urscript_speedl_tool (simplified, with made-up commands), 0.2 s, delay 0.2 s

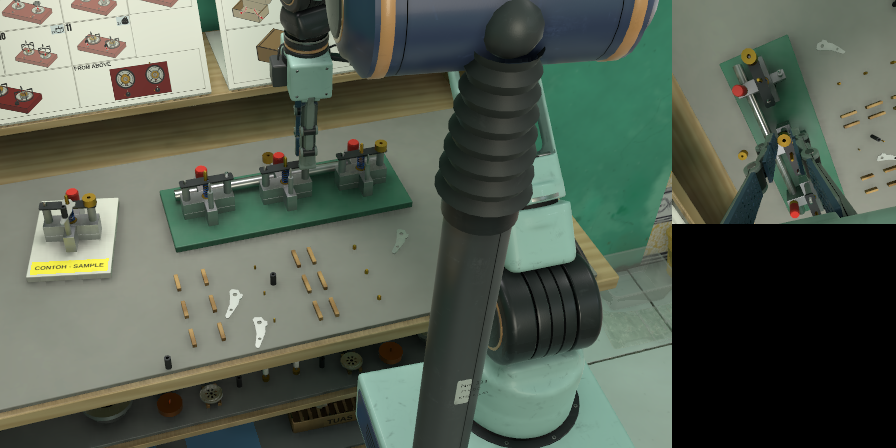R -26 874 1154, 0 100 0, 20 0 -98, 24. Camera 979, 2 66 75, 100 -2 0

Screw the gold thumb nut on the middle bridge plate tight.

speedl(in_tool([0.000, 0.000, 0.000, 0.00, 0.01, -2.19]), a=5)
rq_move(211)
